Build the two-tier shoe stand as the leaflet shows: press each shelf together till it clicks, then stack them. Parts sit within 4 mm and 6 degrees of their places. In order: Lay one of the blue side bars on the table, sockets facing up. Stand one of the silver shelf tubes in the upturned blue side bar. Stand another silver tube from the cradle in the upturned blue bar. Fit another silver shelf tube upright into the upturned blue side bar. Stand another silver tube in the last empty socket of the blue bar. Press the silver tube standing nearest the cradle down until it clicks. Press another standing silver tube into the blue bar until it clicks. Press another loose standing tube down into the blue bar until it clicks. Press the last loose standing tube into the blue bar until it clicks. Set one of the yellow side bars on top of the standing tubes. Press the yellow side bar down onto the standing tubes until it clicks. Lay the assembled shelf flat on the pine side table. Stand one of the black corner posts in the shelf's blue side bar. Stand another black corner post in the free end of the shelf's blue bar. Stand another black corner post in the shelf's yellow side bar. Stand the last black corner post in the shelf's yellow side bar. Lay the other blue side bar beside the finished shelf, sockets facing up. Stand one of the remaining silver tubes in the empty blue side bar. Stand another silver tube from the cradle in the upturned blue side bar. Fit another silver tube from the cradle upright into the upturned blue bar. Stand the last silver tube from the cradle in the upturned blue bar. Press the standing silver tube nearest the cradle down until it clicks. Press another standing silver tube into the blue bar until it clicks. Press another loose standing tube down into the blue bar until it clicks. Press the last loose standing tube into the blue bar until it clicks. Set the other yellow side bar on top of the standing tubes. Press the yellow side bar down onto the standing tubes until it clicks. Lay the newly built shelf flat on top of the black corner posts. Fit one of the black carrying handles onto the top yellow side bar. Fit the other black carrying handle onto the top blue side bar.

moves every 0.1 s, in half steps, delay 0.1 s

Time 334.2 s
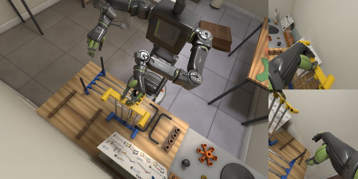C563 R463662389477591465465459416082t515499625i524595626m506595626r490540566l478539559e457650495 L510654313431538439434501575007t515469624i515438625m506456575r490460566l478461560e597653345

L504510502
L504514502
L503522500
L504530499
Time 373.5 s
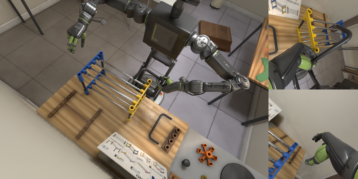C563 R437662393477591465465458416082t515499625i524595626m506595626r490540566l478539559e458648504 L562682362459533585556435552010t515466624i523441625m505441625r490457556l478458551e671660347

L493470510526476487500
L491472508527476488500
L491472508527476488500t502476491i498514495
L491470508526478487500
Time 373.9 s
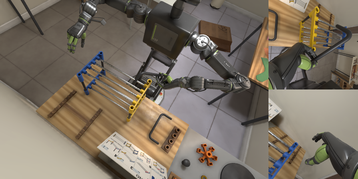C563 R437662393477591465465458416082t515499625i524595626m506595626r490540566l478539559e458648504 L560675364446521582539421547010t515466624i523441625m505441625r490457556l478458551e671659347

L493470507527478485500
L490472504527476485500
L487474501526476487500
L482476492526478487500
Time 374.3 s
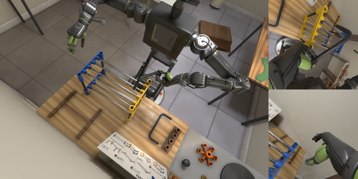C563 R437662393477591465465458416082t515499625i524595626m506595626r490540566l478539559e458648504 L557669364434512574522409535010t515466624i523440625m505441625r490457556l478458551e669658345

L476480484527478485500
L470484474527478485500
L466488464526478484500
L464490459525478485500
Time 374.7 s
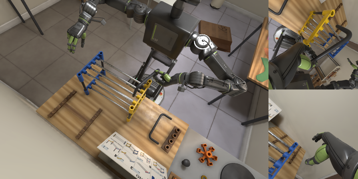C563 R437662393477591465465458416082t515499625i524595626m506595626r490540566l478539559e458648504 L550665359423506564507402518010t515466624i523440625m505441625r490457556l478458551e663658341

L466494461523478487500e461496479
L475504471516484491500
L486514485509492495500
L496512496
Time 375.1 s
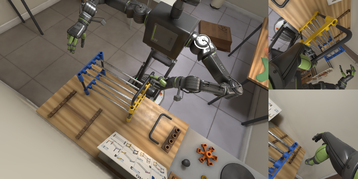C563 R436662393477591465465458416082t515499625i524595626m506595626r490540566l478539559e458648504 L543665351416505554496400504010t515466624i523440625m505441625r490457556l478458551e655658337

hold
L503500500500498500500
hold
L504498502500500500500
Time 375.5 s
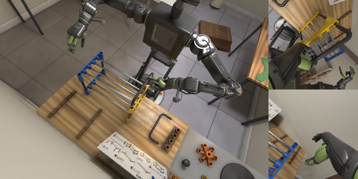C563 R437662393477591464465458416082t515499625i524595626m506595626r490540566l478539559e458648505 L543667351415505553496400503010t515466624i523440625m505441625r490457556l478458551e655659336

hold
L501498501
L501504501496498498500
L504508502492498497500
L504504502493498498500
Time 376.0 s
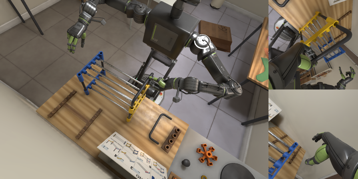C563 R437662393477591464465458416082t515499625i524595626m506595626r490540566l478539559e458648505 L543667351415506553495400504010t515466624i523440625m505441625r490457556l478458551e655659336

L504502502
L503508503499500499500
L503516503
L501518501
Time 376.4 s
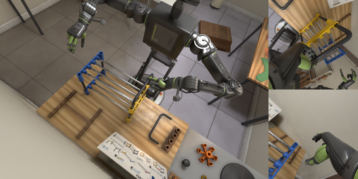C563 R437662393477591464465458416082t515499625i524595626m506595626r490540566l478539559e458648505 L543669351415509552493400507010t515466624i523440625m505441625r490457556l478458551e655659337

L503516500
L503510500
hold
Lt501477491i498515494
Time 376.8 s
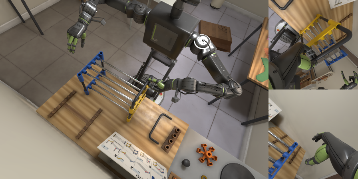C563 R437662393477591464465458416082t515499625i524595626m506595626r490540566l478539559e458648505 L543673351415509552493400507010t515466624i523440625m505440625r490457556l478458551e655660337

hold
hold
L503504500
L503512500
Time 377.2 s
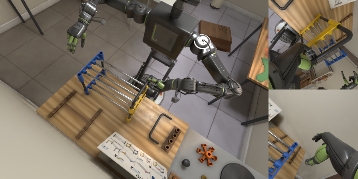C563 R437662393477591464465458416082t515499625i524595626m506595626r490540566l478539559e458648505 L543673351415509552493400507010t514466624i523441625m505440625r490457556l478458551e655660337

L504516502
L504514502
L503508500
hold
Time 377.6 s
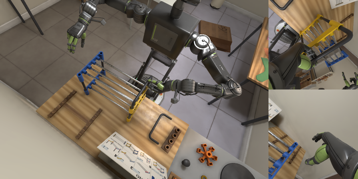C563 R437662393477591464465458416082t515499625i524595626m506595626r490540566l478539559e458648505 L543676351415509552493400507010t514466624i523441625m505440625r490457556l478458551e656661338

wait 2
Lt501488496i499508497m500505498
Lt500499500i500501500m500501500
Lt500502500i500498500m500498500
Lt500503500i500496500m500496500
Lt500506500i500493500m500493500r500501502l500501501
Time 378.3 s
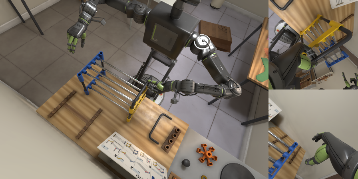C563 R437662393477591465465458416082t515499625i524595626m506595626r490540566l478539559e458648505 L543676350415509552493400507014t514468625i523439626m505440625r490457556l478458551e656661337

Lt500506500r501503503l500500503
Lt501504500i501497500r500502506l500501504
Lt501501500m501499500r500501504
L513498496l501502504
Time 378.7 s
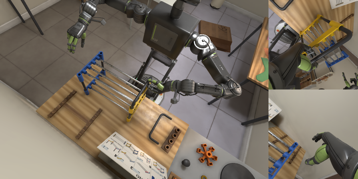C563 R437662393477591464465458416082t515499625i524595626m506595626r490540566l478539559e458648505 L543676351415509552493400507026t514474624i523433626m506433625r490460559l478459554e656661338

L529496487r500500502
L543494487r500500502l501501503
L555494497r500500502
L560494523r500500502
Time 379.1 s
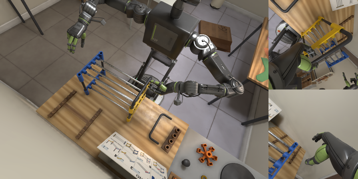C563 R436662393477591464465458416082t515499625i524595626m506595626r490540566l478539559e458648505 L548676348415510552493400507026t515474624i524433625m506433625r490460563l479461558e661660340

L558496556r500500502l500500501
L547498568r500500502
L538498558
L523498536
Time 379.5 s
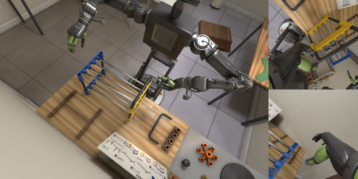C563 R437661393477591464465458416082t515499625i524595626m506595626r490540566l478539559e458648505 L560675358415510551493400507026t515474624i524433625m506433625r490460566l479461560e673655349

hold
L501500501
hold
hold
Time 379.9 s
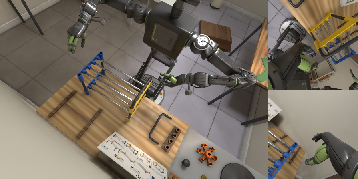C563 R437662393477591464465458416082t515499625i524595626m506595626r490540566l478539559e458648504 L563675362415509552493400507026t515474624i524433625m506433625r490460566l478461560e677653352

B500497500
B498490500
B496479500
B494467500
